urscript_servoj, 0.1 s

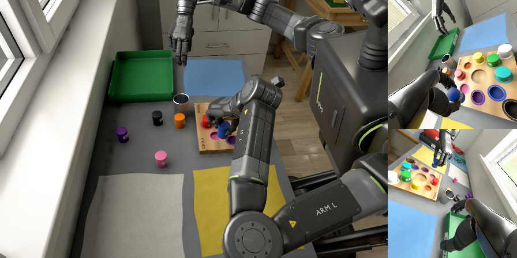R joints 84 69 -52 89 114 -89 -53, 491 -360 142, 0 0 -100, 26 97 0, 78, tips 15 0 124, 24 93 126, 6 94 126, -10 40 66, -21 39 59. L joints 91 24 -73 130 60 -84 53, 378 -38 103, 0 0 -100, -66 75 0, 27, tips 16 -25 124, 24 -67 125, 6 -66 125, -10 -43 56, -22 -42 51. Torso joints 151. Base. Camera 476 502 687, -1 -67 -74, -100 1 0
servoj([1.4619, 1.2114, -0.9140, 1.5570, 1.9852, -1.5530, -0.9312]) # right
rq_move(48) # right
set_thumb([0.015, 0.000, 0.124]) # right
set_index([0.024, 0.093, 0.126]) # right
set_middle([0.006, 0.094, 0.126]) # right
set_ring([-0.010, 0.040, 0.066]) # right
set_little([-0.021, 0.039, 0.059]) # right
servoj([1.5933, 0.4160, -1.2717, 2.2690, 1.0531, -1.4689, 0.9303]) # left
rq_move(183) # left
set_thumb([0.016, -0.025, 0.124]) # left
set_index([0.024, -0.067, 0.125]) # left
set_middle([0.006, -0.066, 0.125]) # left
set_ring([-0.010, -0.043, 0.056]) # left
set_little([-0.022, -0.042, 0.051]) # left
set_torso([0.151])
set_base([0.000, 0.000, 0.0000])

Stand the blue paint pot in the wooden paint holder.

servoj([1.4591, 1.2108, -0.9155, 1.5565, 1.9845, -1.5505, -0.9327]) # right
rq_move(49) # right
set_index([0.024, 0.092, 0.126]) # right
set_little([-0.021, 0.040, 0.059]) # right
servoj([1.6143, 0.3113, -1.3074, 2.3373, 1.0138, -1.5495, 1.0903]) # left
rq_move(222) # left
set_thumb([0.017, -0.039, 0.121]) # left
set_index([0.023, -0.061, 0.124]) # left
set_middle([0.006, -0.060, 0.123]) # left
set_little([-0.021, -0.042, 0.051]) # left
set_torso([0.152])
